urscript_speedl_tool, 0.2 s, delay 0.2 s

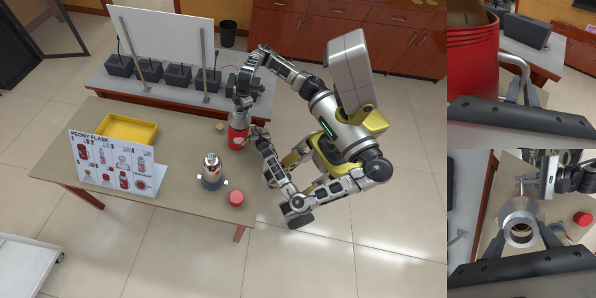R 102 798 720, 0 100 0, 40 0 -92, 66. L 197 978 746, -17 34 93, 98 0 18, 12. Base. Camera 1089, 2 85 53, 100 -2 0

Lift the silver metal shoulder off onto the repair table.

speedl(in_tool([0.003, 0.000, -0.073, 0.00, 0.00, 0.00]), a=5) # right
rq_move(138) # right
speedl(in_tool([0.000, 0.000, 0.000, 0.00, 0.00, 0.00]), a=5) # left
rq_move(255) # left
set_base([0.000, 0.000, 0.00])
